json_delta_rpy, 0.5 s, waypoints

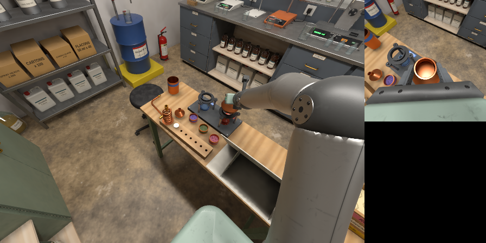R 568 425 206, 54 46 -71, 65 -76 0, 56. Base. Head 46 53. Camera -15 203 765, 42 43 -80, 71 -70 0

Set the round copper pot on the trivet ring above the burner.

{"arm": {"position": {"x": -2.2, "y": -0.5, "z": -5.0}, "rotation": {"roll": 0.0, "pitch": 0.0, "yaw": -0.2}, "grip": 0.41}, "base": {"forward": 0.0, "left": -0.2, "turn_left": 0.0}}
